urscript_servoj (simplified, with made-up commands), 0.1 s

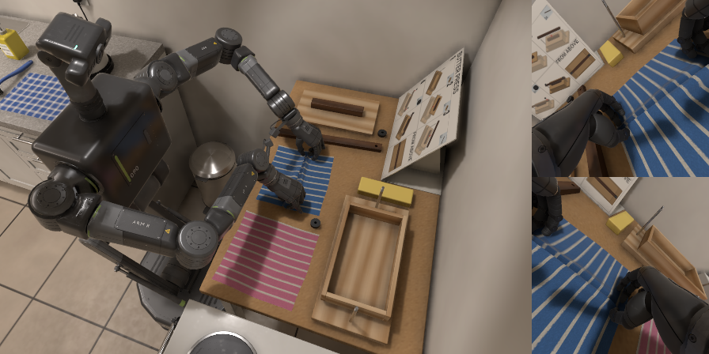R joints 72 -6 -95 81 33 -82 88, 447 160 15, 0 1 -100, 100 10 0, 28, tips 15 22 124, 21 75 126, 4 55 125, -12 47 122, -28 90 109. L joints 39 74 -56 111 47 -48 42, 445 359 15, -1 0 -100, -100 7 1, 18, tips 15 -30 125, 21 -70 126, 4 -54 125, -12 -47 122, -28 -90 109. Torso joints 316. Base. Camera 659 -444 1045, -25 52 -81, 93 35 -6
right: servoj([1.2486, -0.1076, -1.6535, 1.4178, 0.5833, -1.4234, 1.5406])
right: rq_move(181)
right: set_thumb([0.015, 0.022, 0.124])
right: set_index([0.021, 0.075, 0.126])
right: set_middle([0.004, 0.055, 0.125])
right: set_ring([-0.012, 0.047, 0.122])
right: set_little([-0.028, 0.090, 0.109])
left: servoj([0.6799, 1.2917, -0.9854, 1.9393, 0.8269, -0.8460, 0.7334])
left: rq_move(208)
left: set_thumb([0.015, -0.030, 0.125])
left: set_index([0.021, -0.070, 0.126])
left: set_middle([0.004, -0.054, 0.125])
left: set_ring([-0.012, -0.047, 0.122])
left: set_little([-0.028, -0.090, 0.109])
set_torso([0.316])
set_base([0.000, 0.000, 0.0000])

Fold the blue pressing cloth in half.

right: servoj([1.2441, -0.1099, -1.6567, 1.4116, 0.5832, -1.4211, 1.5399])
right: rq_move(189)
right: set_thumb([0.015, 0.023, 0.124])
right: set_middle([0.004, 0.050, 0.125])
left: servoj([0.6747, 1.2905, -0.9883, 1.9337, 0.8220, -0.8372, 0.7345])
left: rq_move(218)
left: set_thumb([0.015, -0.031, 0.124])
left: set_index([0.021, -0.070, 0.125])
left: set_middle([0.004, -0.049, 0.126])
set_base([0.000, 0.000, -0.0001])
